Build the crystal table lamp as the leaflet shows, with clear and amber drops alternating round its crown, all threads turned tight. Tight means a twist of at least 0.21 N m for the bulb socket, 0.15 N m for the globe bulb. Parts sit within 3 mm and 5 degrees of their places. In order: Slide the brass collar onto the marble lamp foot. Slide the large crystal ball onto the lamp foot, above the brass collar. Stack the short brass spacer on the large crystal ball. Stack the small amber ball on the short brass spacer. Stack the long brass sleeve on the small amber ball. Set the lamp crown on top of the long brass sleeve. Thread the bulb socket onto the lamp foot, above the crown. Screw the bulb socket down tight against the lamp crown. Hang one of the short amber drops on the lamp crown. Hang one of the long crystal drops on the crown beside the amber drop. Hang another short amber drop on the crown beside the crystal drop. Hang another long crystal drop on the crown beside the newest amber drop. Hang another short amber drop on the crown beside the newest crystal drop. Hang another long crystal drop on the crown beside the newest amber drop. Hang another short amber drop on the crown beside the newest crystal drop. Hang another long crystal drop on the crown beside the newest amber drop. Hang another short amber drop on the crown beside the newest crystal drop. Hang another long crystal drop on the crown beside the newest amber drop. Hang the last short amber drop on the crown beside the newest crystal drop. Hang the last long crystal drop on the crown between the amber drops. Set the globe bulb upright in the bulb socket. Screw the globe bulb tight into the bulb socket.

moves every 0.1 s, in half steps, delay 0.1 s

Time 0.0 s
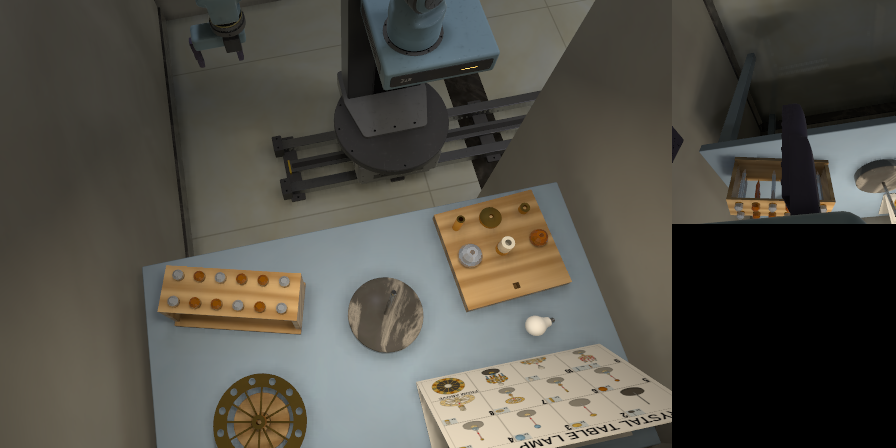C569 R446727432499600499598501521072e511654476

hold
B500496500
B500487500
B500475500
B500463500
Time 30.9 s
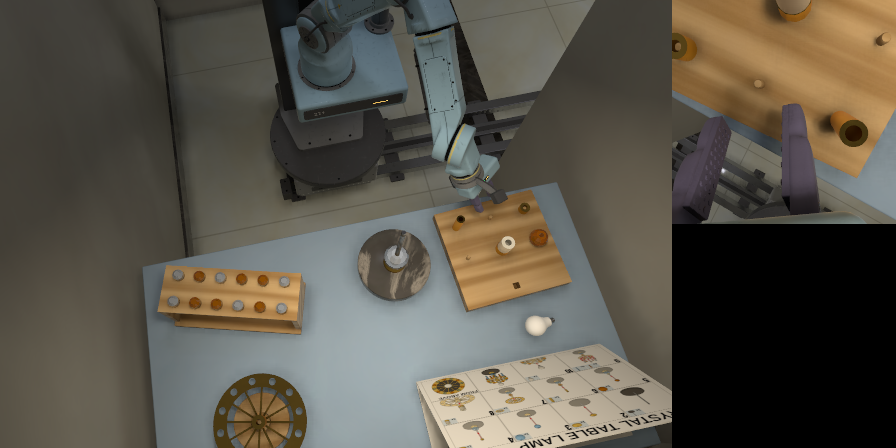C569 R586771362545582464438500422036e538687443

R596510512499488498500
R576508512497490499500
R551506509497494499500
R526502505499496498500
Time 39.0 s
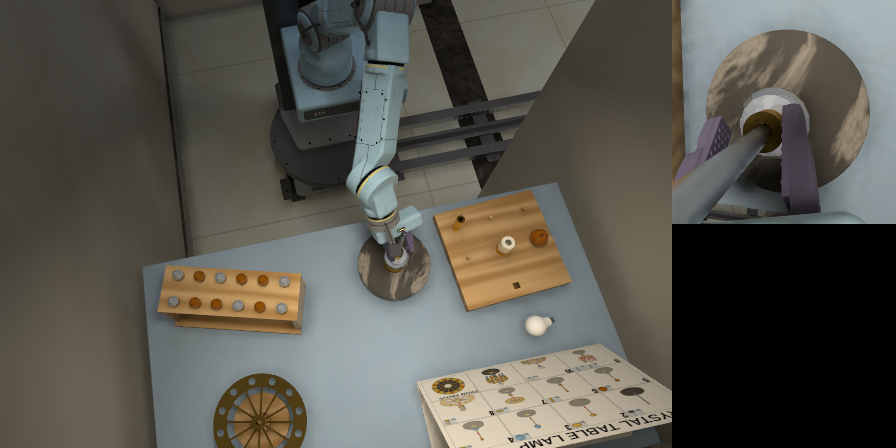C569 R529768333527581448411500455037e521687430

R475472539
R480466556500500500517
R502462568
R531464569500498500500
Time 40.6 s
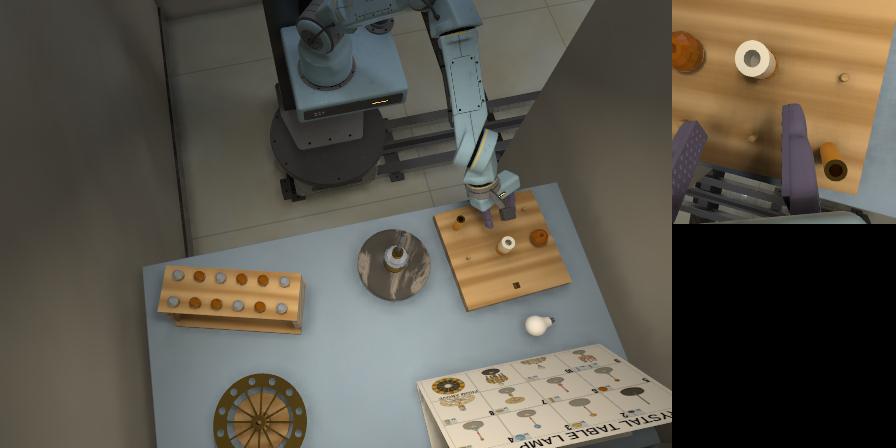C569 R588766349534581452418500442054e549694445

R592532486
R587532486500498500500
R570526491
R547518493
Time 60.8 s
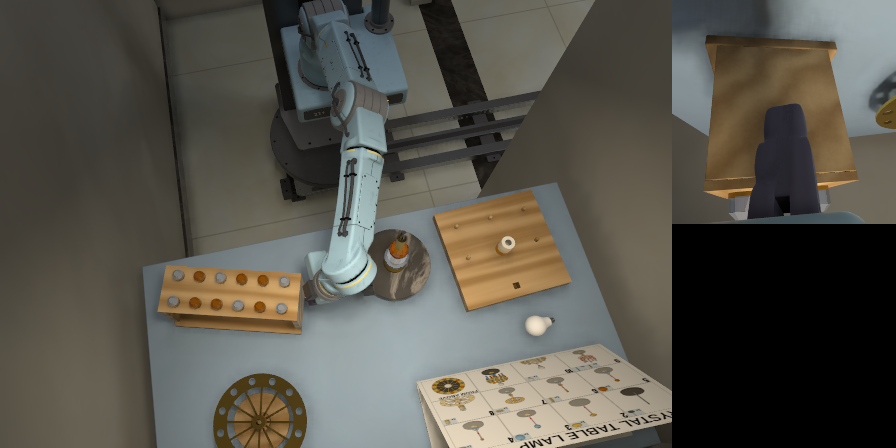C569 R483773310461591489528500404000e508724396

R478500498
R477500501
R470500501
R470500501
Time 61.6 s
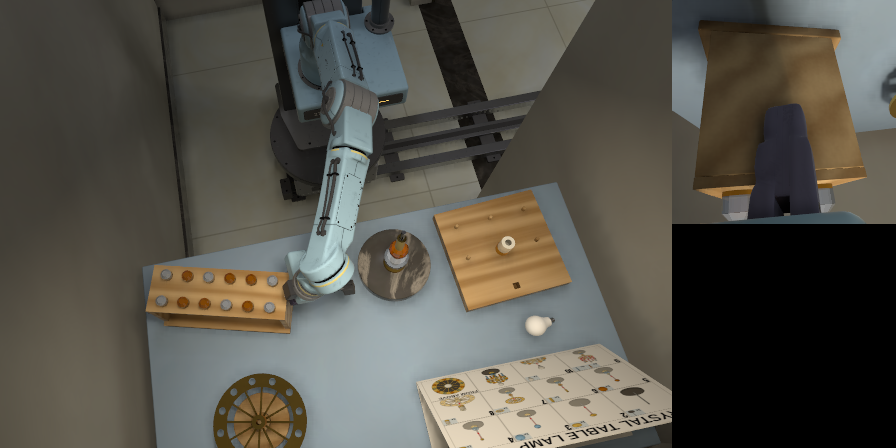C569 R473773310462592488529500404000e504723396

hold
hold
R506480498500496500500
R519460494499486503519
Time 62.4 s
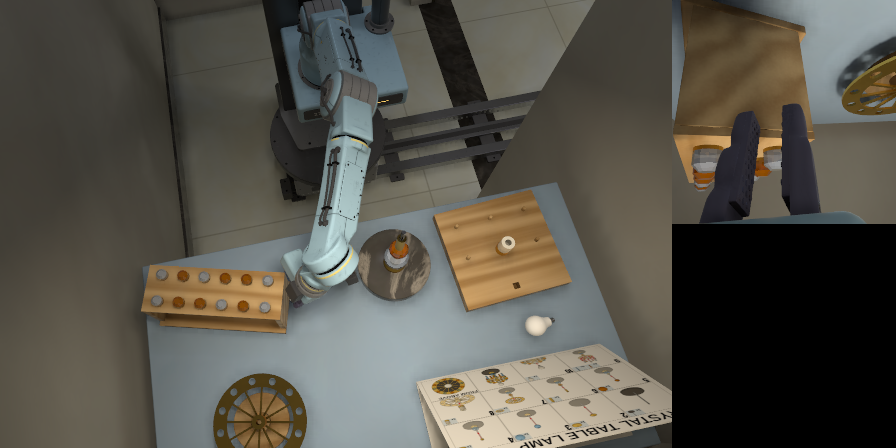C569 R479762304465589472564500423019e504716400

R539494417489404535500
R534506415485406543500
R528518415484412550500
R521528415482416557500
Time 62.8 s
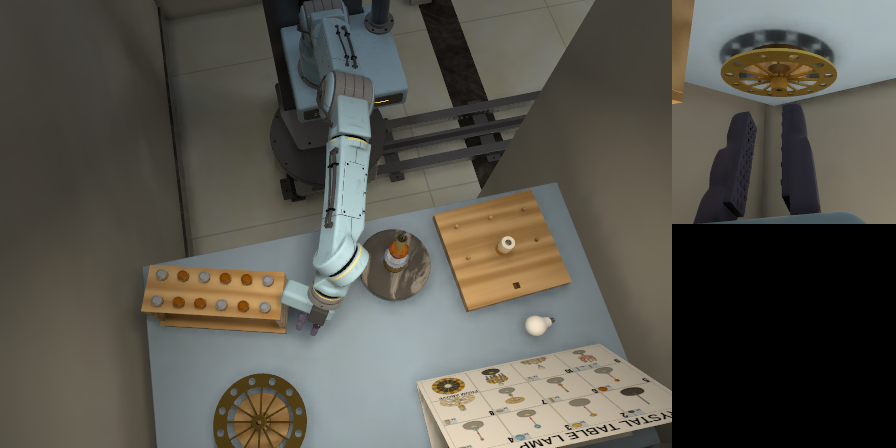C569 R487761287472576441596521482019e502721397

R512538419478422563500
R503544423477426570500
R494548429476434577500
R488550436472442579500
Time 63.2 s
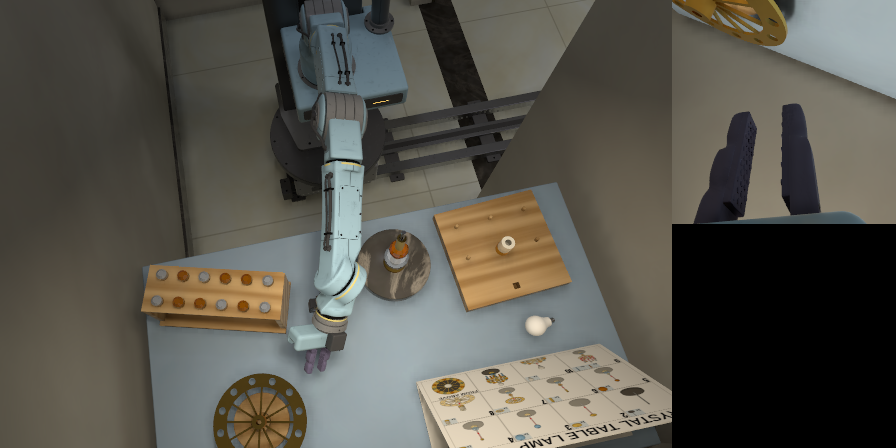C569 R489769270480553418571566526019e498734392

R485550443473452576500
R483542453474464569500
R487532464479474554500
R495524476486484538500
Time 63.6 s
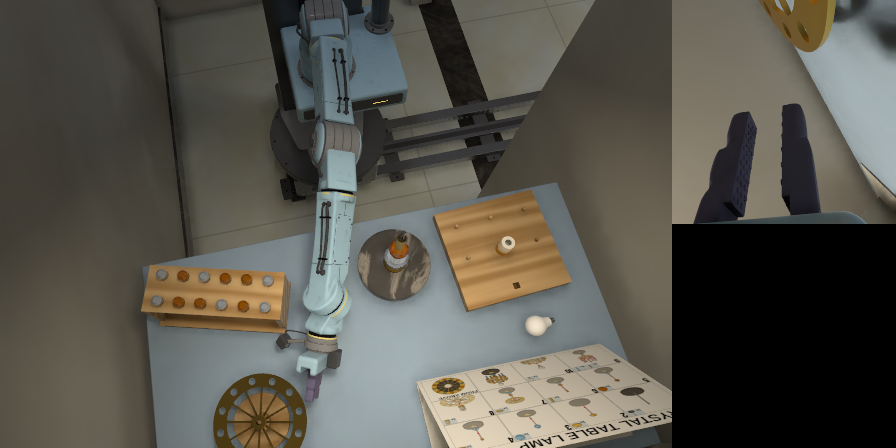C569 R485778258487527405516596525019e497754387

R497512488492492518500
R502506495
R497500499498500501500
hold
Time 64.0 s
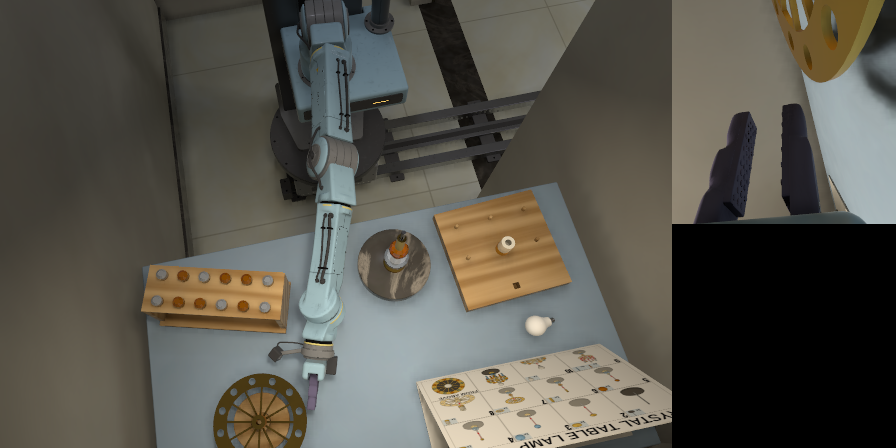C569 R484780256490521403503598521019e495760386

hold
R503516501500496500500
R506534500502492499500
R506540500502492499500
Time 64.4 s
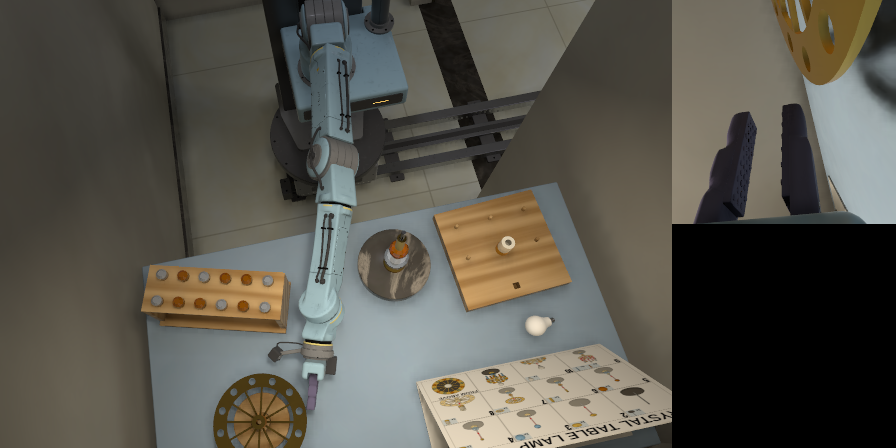C569 R485783256492521403502598521019e495762386

R498536501
R492522501500502500500
R482508503502508499500
R480500504500512500500
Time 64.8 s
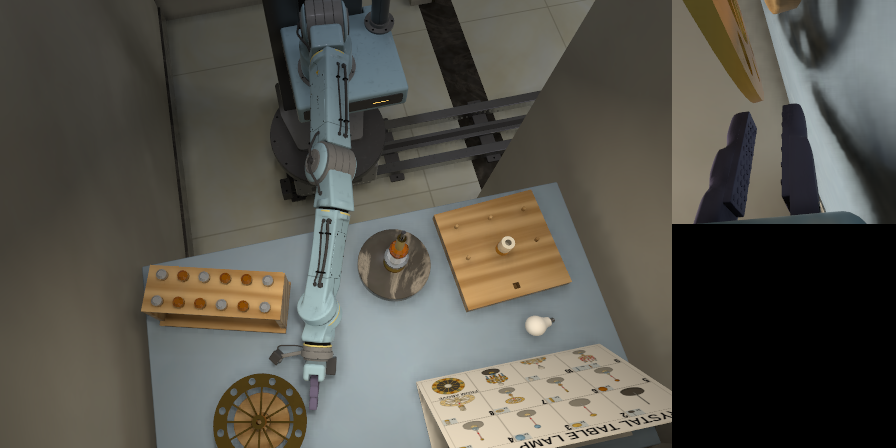C569 R484789256492522403502598522019e494766386

R480500504500512500500
R481502501500512500500
R479496502500512500500
R480502504500512500500
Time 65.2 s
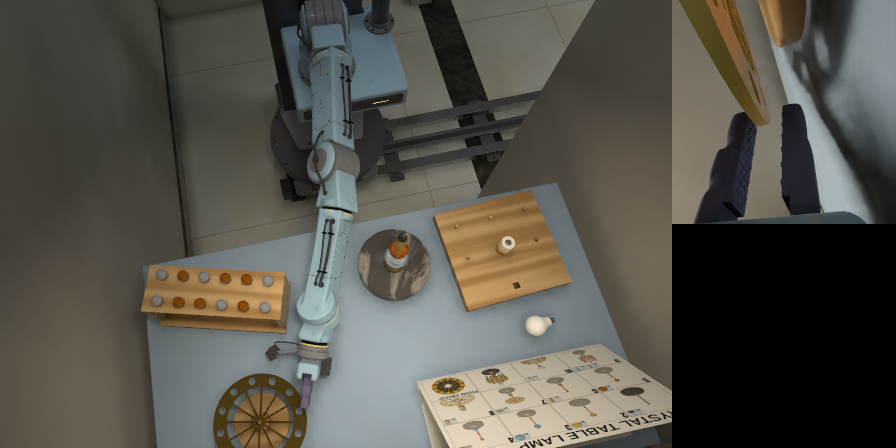C569 R480789257484522404504598521019e495767386

R480500504498512501500
R482500503498512501500
R484498502500510500500
R492494501500506500500
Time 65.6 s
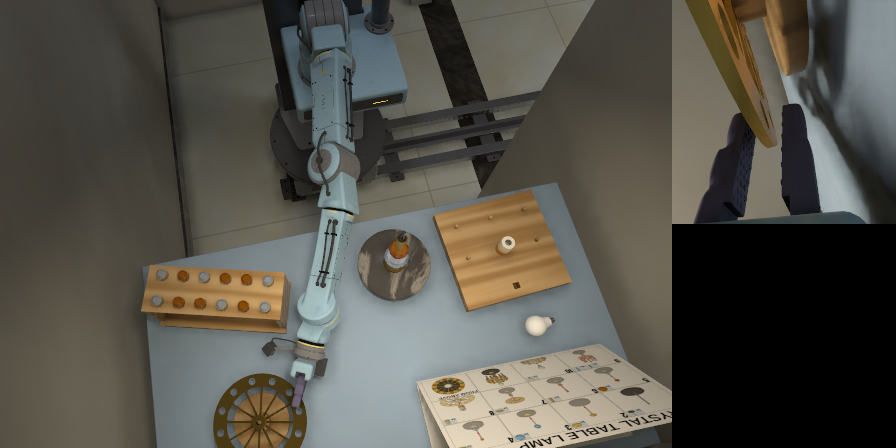C569 R475789258475521405506598520019e496768386

R496492500
hold
hold
R500500500500500500481
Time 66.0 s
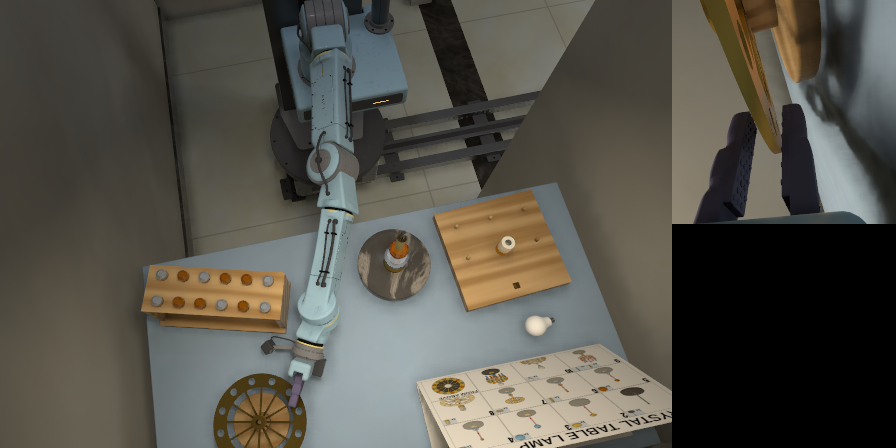C569 R475788258474521406506598520019e495768386

hold
hold
hold
hold
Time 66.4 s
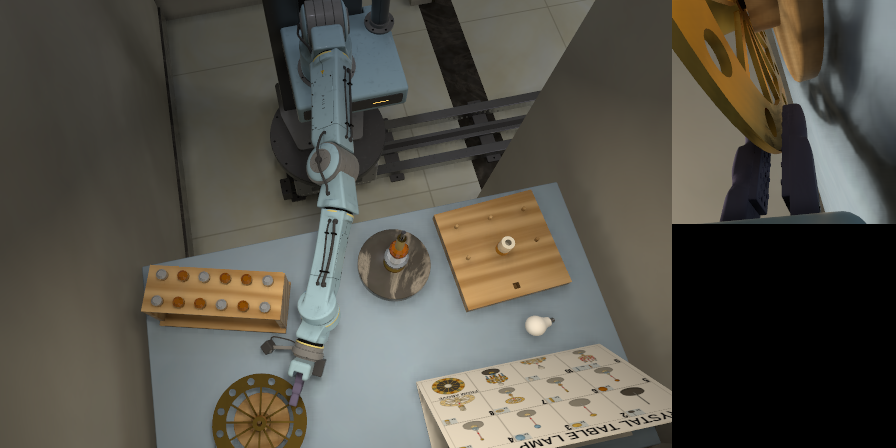C569 R475787258474520406506598520007e495768386

hold
hold
hold
R497500503497500499500
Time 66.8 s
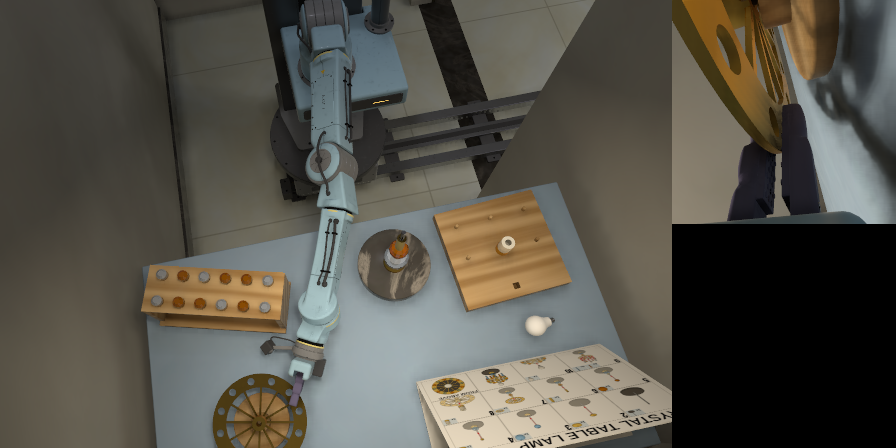C569 R475786257473518405504598518005e494769386

R497482503491500499500
R497470503487502501500
R498458501484502502500
R504454498483500505500
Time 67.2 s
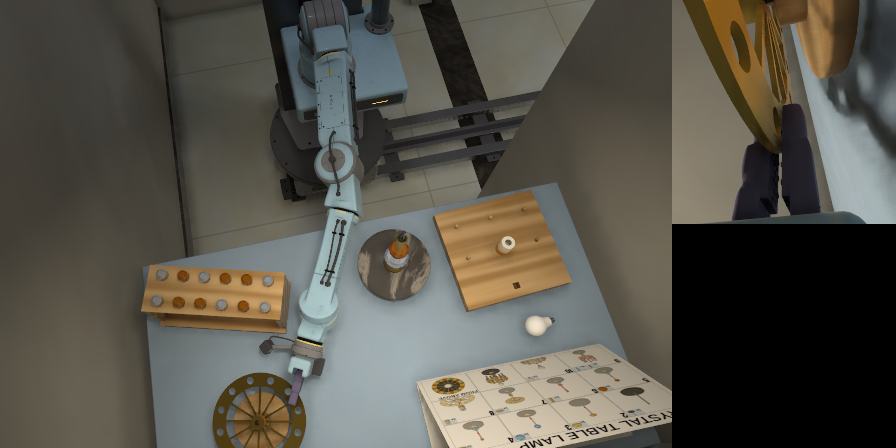C569 R474782258473511404504599510003e501770387

R504456498483500507500
R505444502491502504500
R505432502499506498500
R511414506503508497500
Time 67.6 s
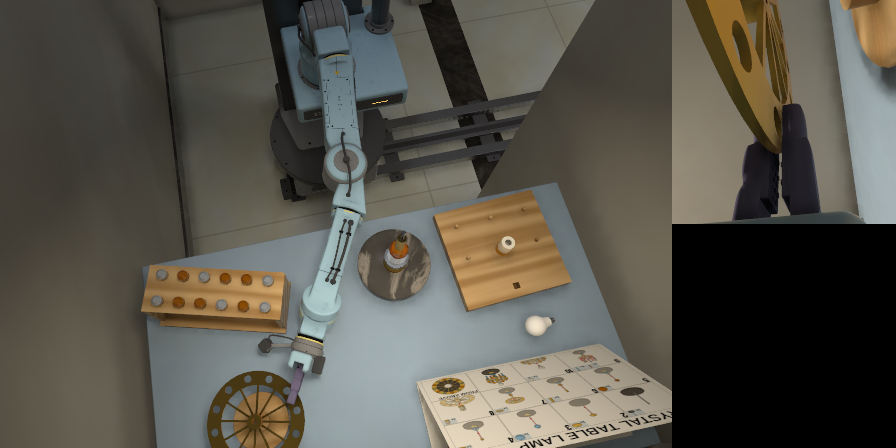C569 R475771258471502404502600502003e503766387

R516412508505506496500
R523404514507506495500
R527402519506508493500
R534404525506508493500
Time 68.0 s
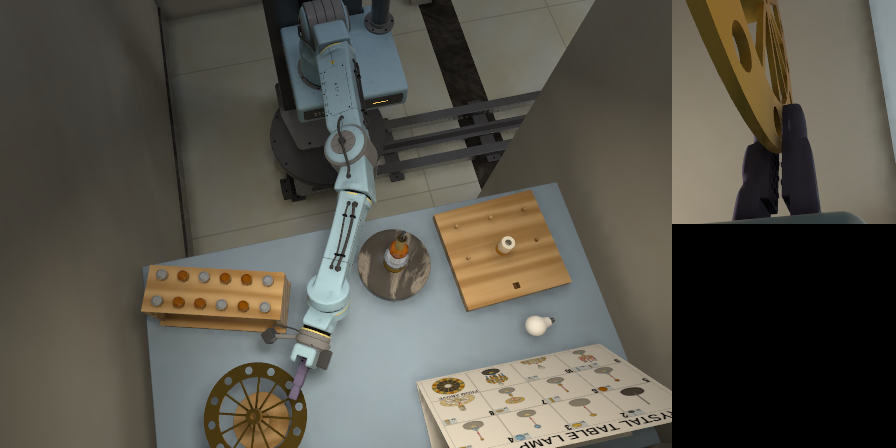C569 R479751260466508406507600506003e507746390

R540408533507510495500
R545414542506510498500e552432532
R550422548504512498500e566440540
R557434559502512499500
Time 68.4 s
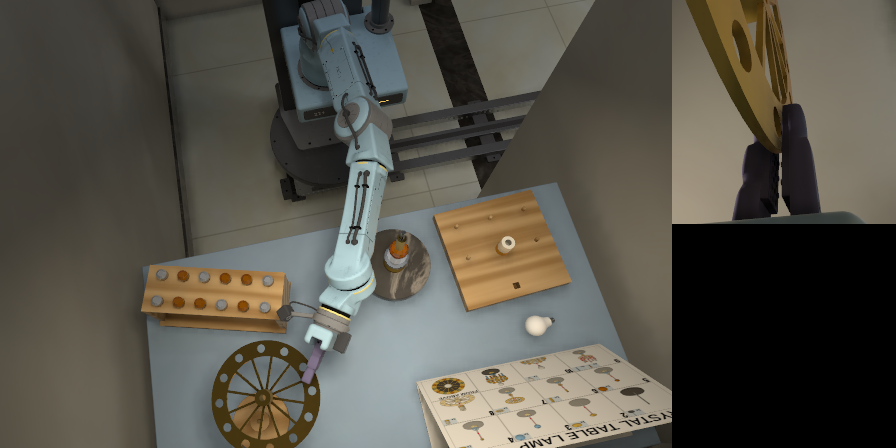C569 R488732268460514409511599510003e518730397

R561448568500514500500
R564464571501514502500
R568476576500514504500
R567486578498516505500
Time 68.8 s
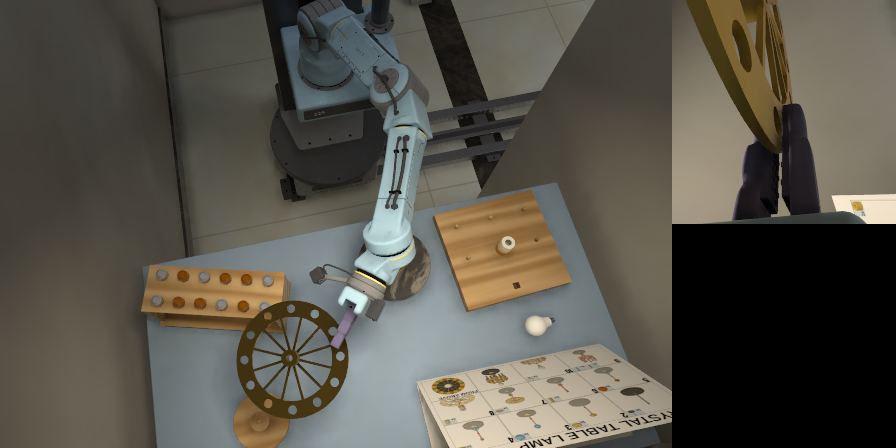C569 R501722283451515414513599510003e537720410

R570498579499518507500
R570506579497518508500
R571512577497516508500
R573516576495516509500
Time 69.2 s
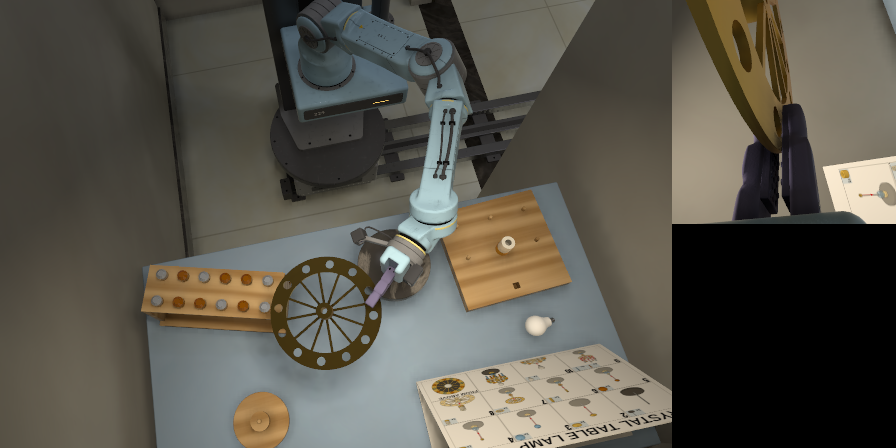C569 R516722301440512421510599508003e557723424

R572520574495516509500
R573520572495516509500
R576518573495514509500
R577518566495514509500
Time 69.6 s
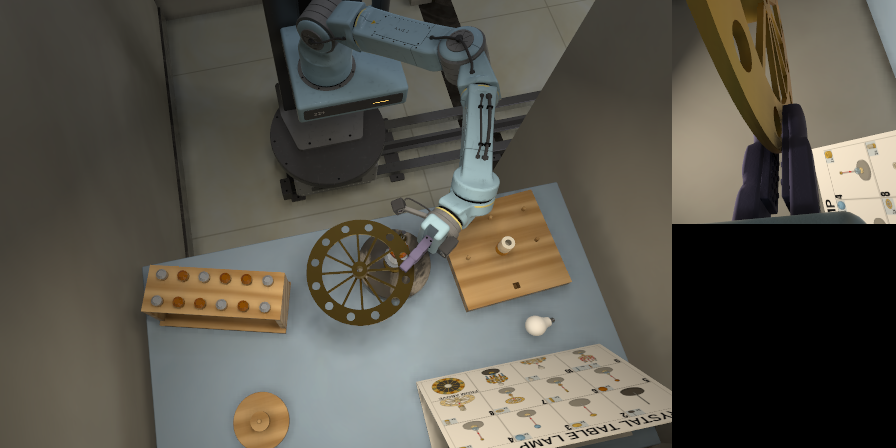C569 R532727317431507428506600505003e571731437

R575516560493514509500
R566512549494510507500
R550506538495506504500
R528502521497504503500
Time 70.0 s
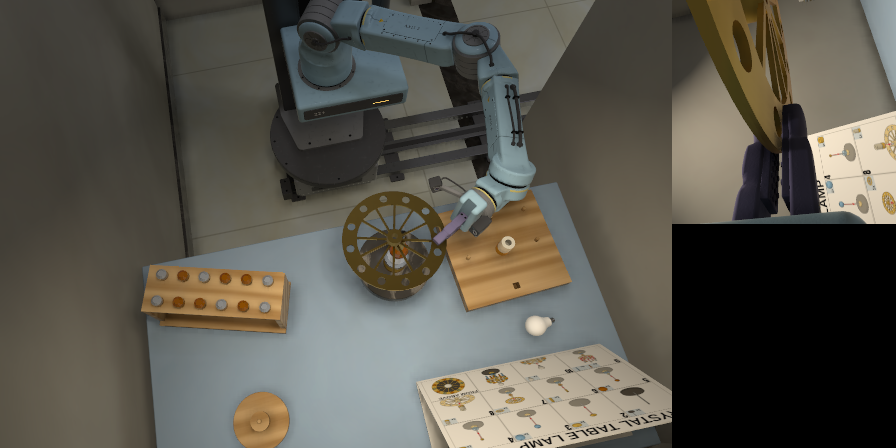C569 R547730330425502434502600501003e578738444

R514502507
hold
R500498500
hold
R499502503499500503500
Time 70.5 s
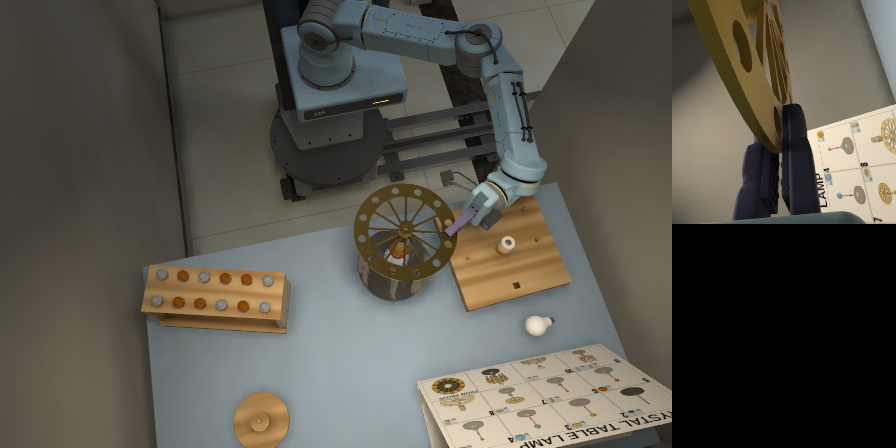C569 R550731332424501435501600500003e578739445

R499508507
R500512506
R501514502
R500516500501500502500
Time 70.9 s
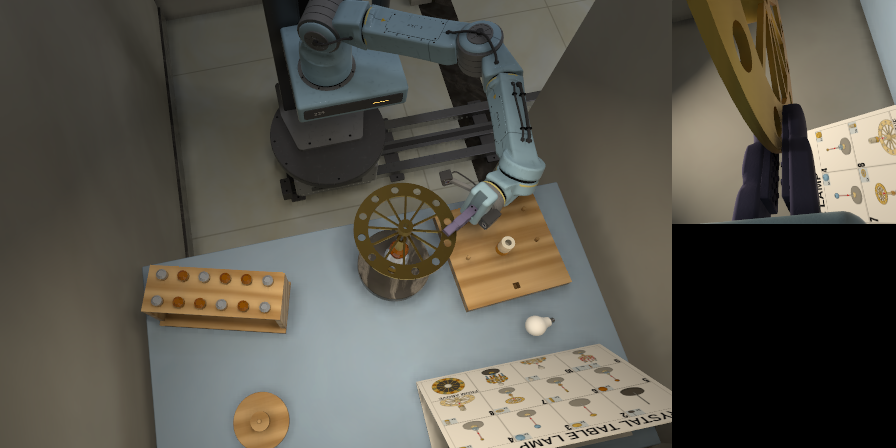C569 R550733332424500435500600500003e579741446

R500516500
R500516500
R500516500
R500512500
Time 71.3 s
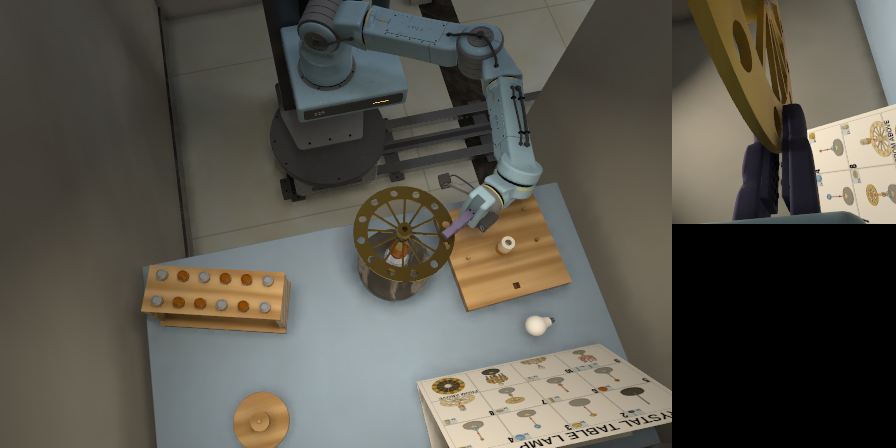C569 R550737332424500435500600500003e580743446

hold
hold
hold
R500500500500498500522
hold
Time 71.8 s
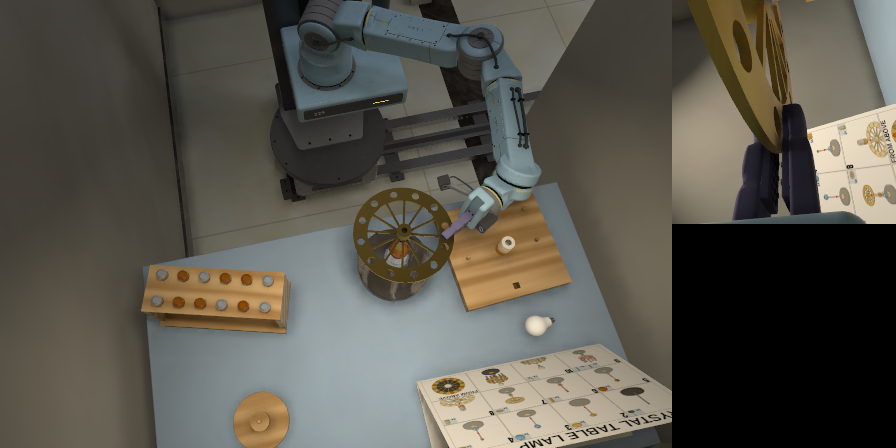C569 R550738332424500435500600500003e580743447

hold
hold
hold
hold
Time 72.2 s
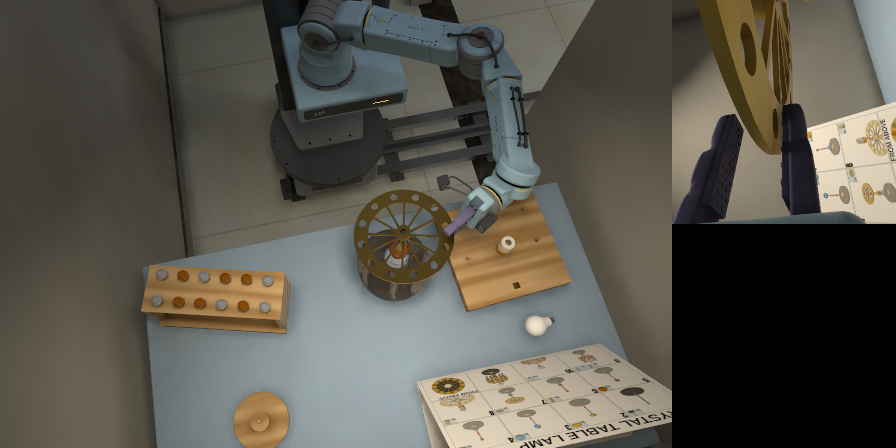C569 R550738332424500435500600500028e580743447

R501504502
R501512502
R500520500
R499522498
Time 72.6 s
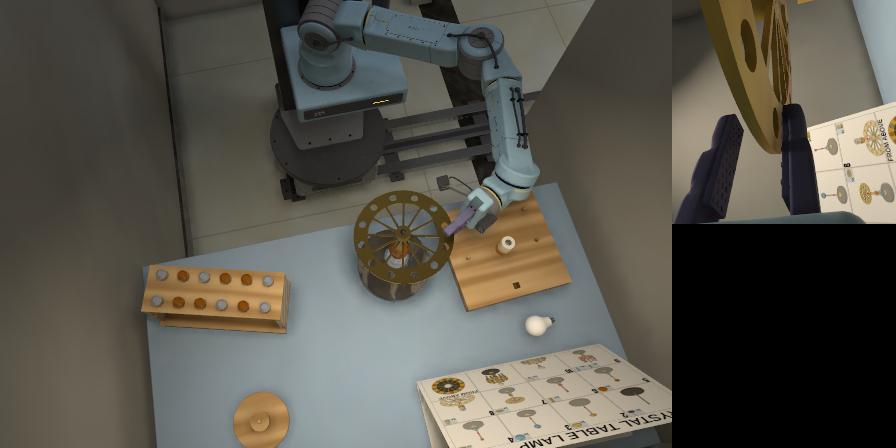C569 R550740333424500435500600500028e581744447

R500520500e504522500
R500520500e504520498
R500516500
hold
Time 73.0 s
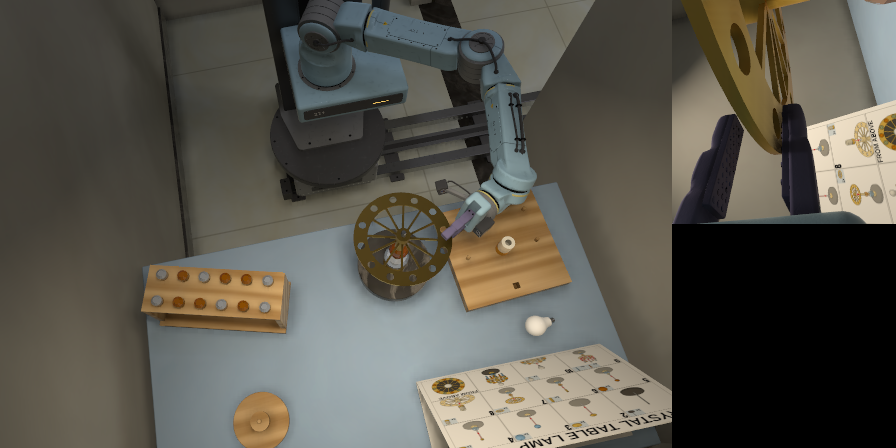C569 R550744332424500435500600500028e581748447

hold
hold
R514500512
R527500523
R540498533
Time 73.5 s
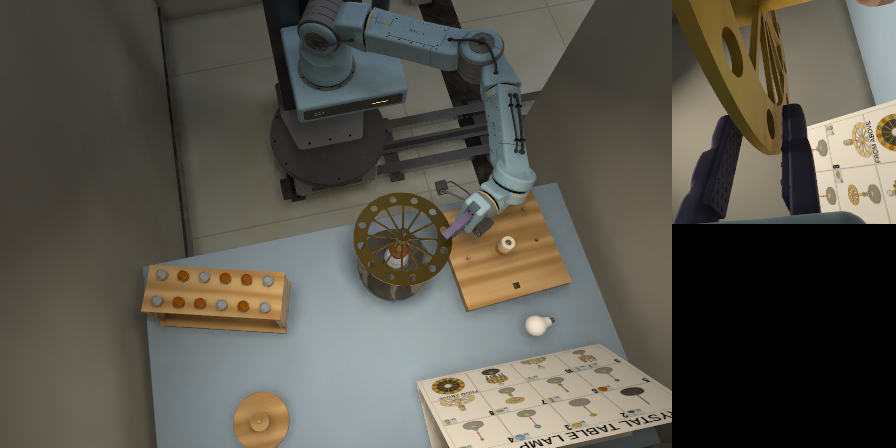C569 R552745334424500435500600500028e582748449

R545500535
R552500532
R555500523
R546500511
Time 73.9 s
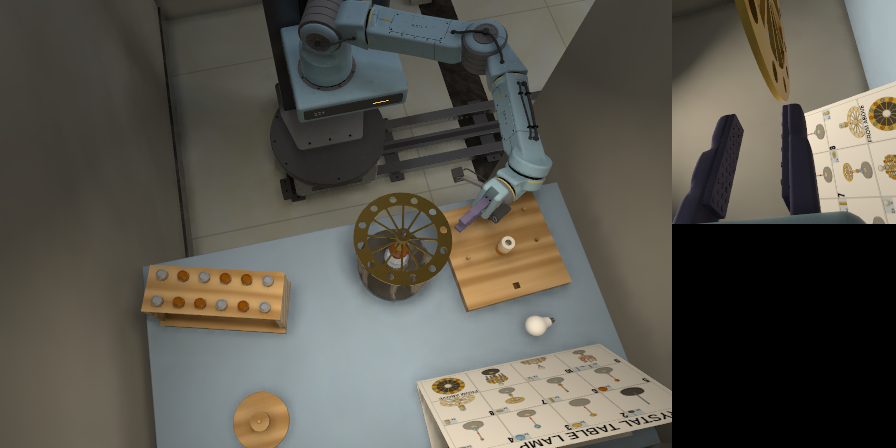C569 R562744341425500434500600500028e585749455

R534500503
R517502499
hold
hold
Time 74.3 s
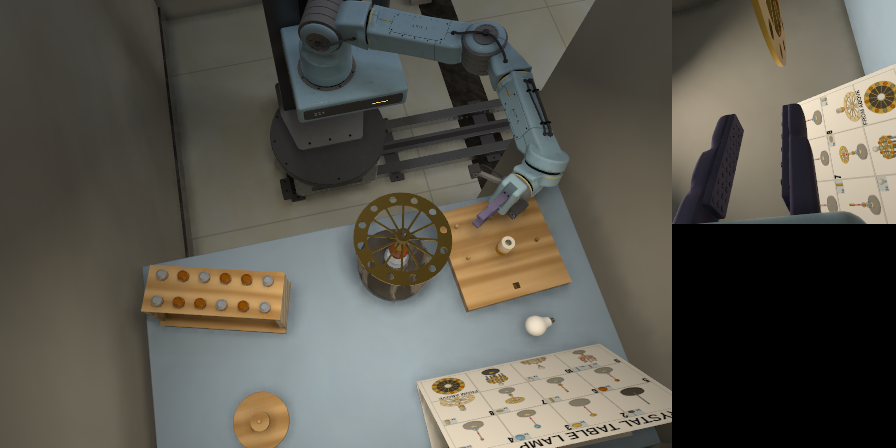C569 R568745342424500435500600500028e584749454

hold
R500496500
R500488500e501492497
R500476500e501482497
R500466500e501470497
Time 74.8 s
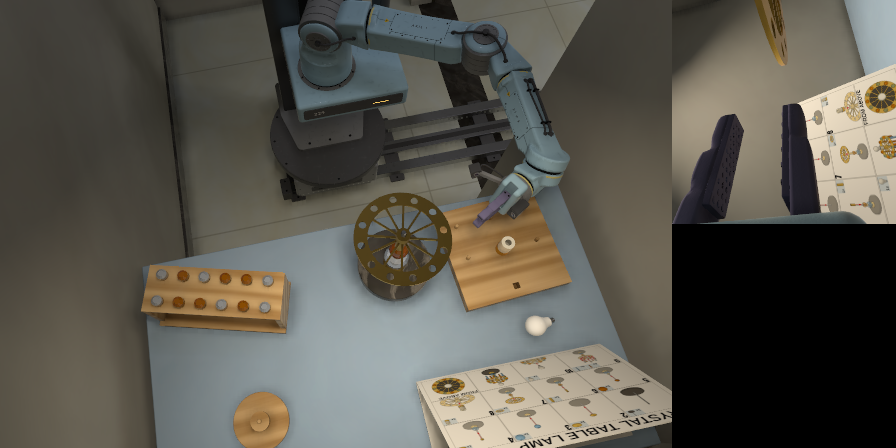C569 R568743342424500435500600500028e584747454

R500458500e499458498
R500454500e499456498
R500458500e499460498
R500464500e499464498
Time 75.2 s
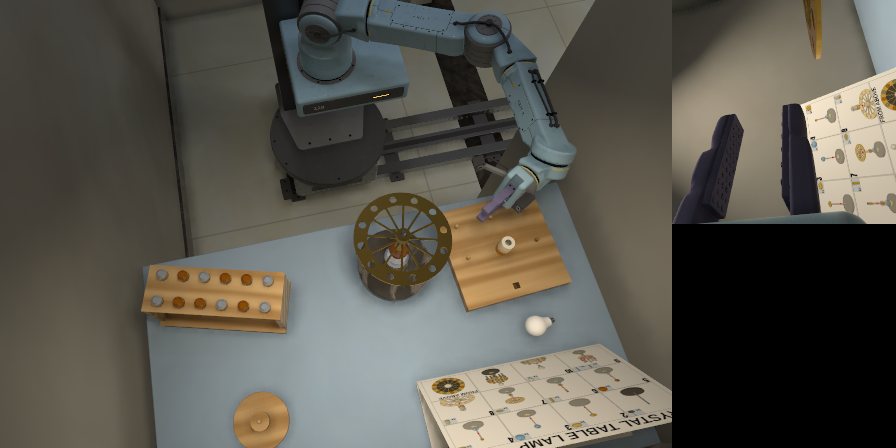C569 R568733342424500435500600500028e584738454

R500470500e500470500
R500470500e500470500
R500470500e501468497
R500468500e500468500
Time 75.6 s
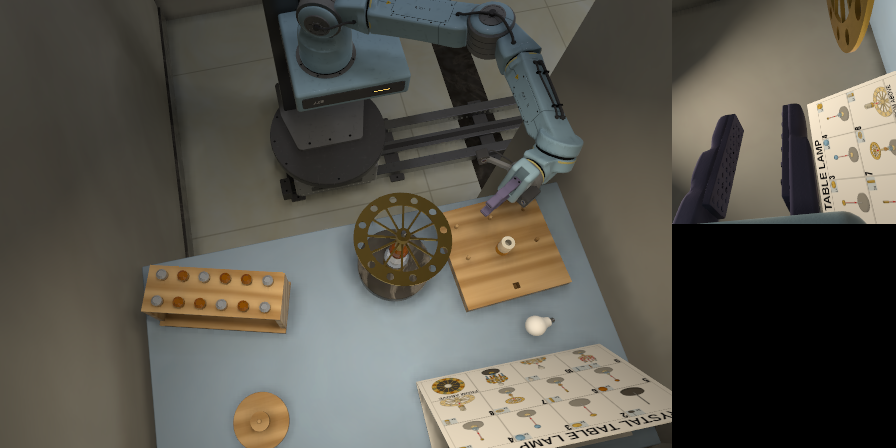C569 R568726342424500435500600500028e584731454

R500470500e502472499
R500466500e500466500
R500466500e500464500
R500466500e500464500
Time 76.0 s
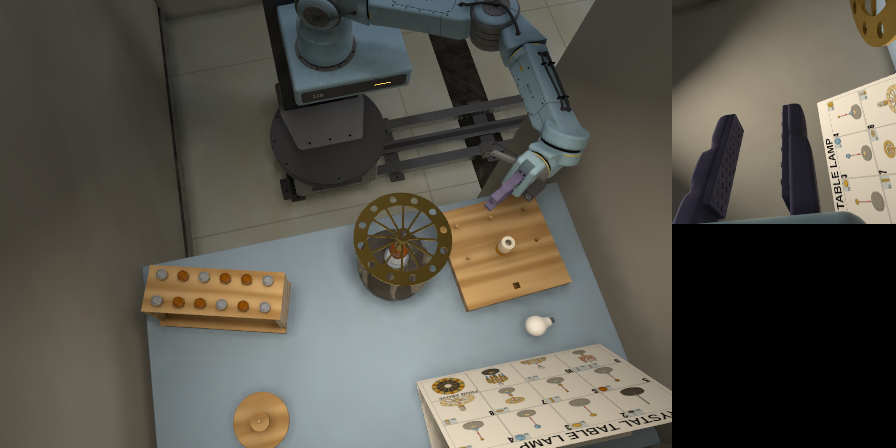C569 R568719342424500435500600500028e584724454

R500464500e500464500
R500464500e500464500
R500464500e501464497
R500462500e500462500
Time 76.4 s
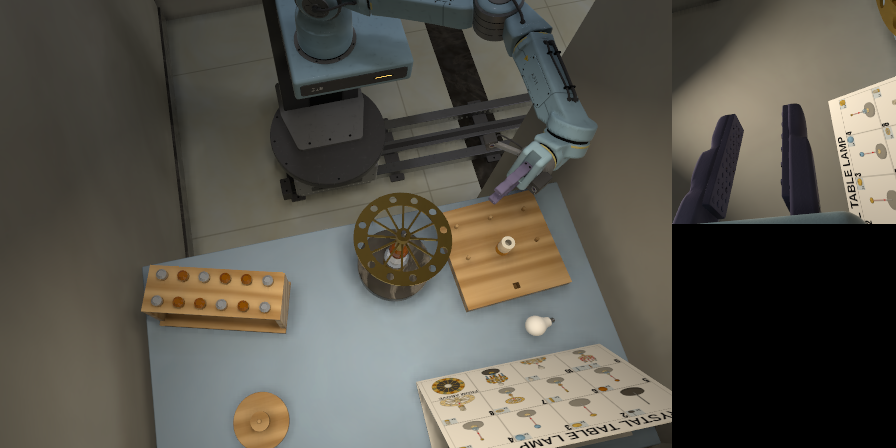C569 R568711342424500435500600500028e584716454

R500464500e500464500
R500466500e500466500
R500468500e501466497
R500476500e502472499
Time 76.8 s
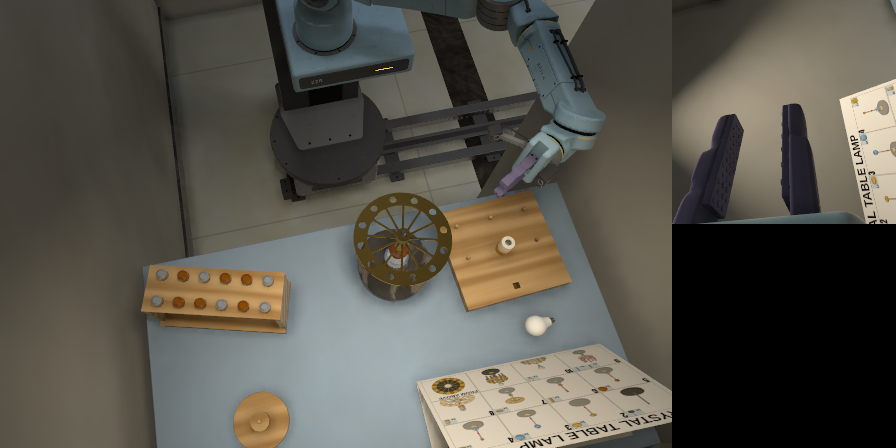C569 R568703342424500435500600500028e584708454

R500490500e503488501
Re501496502
hold
hold
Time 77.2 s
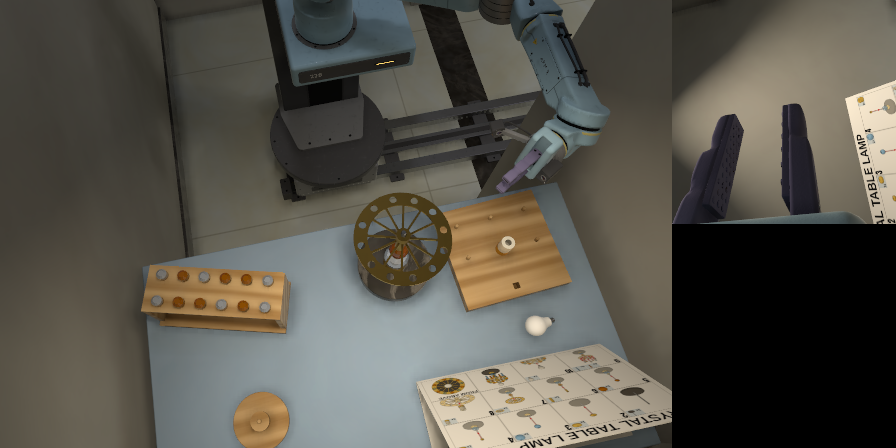C569 R568701342424500435500600500028e584706454

hold
R504514500508500494500
R512534502519500488515
R518554501530500483500
